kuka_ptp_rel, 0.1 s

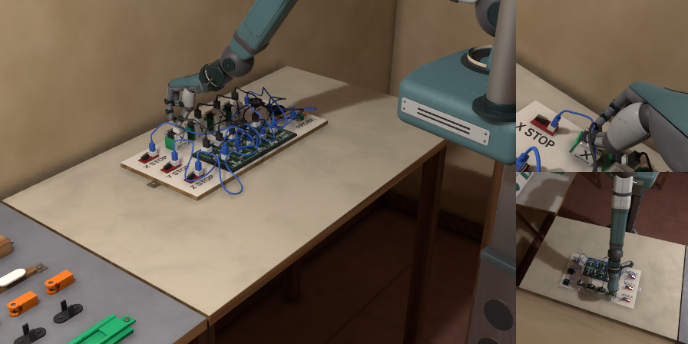R joints -20 72 74 -17 14, 735 268 95, 19 22 -96, 96 14 22, 5, tips 17 32 124, 16 60 125, 7 45 62. Torso joints 836. Base. Camera -654 1175 867, 67 -56 -49, -64 -76 -1

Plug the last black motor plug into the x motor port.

PTP_REL {A1 0.05, A2 0.19, A3 -0.22, A4 0.04, A5 -0.03}
GRIP(0.0)
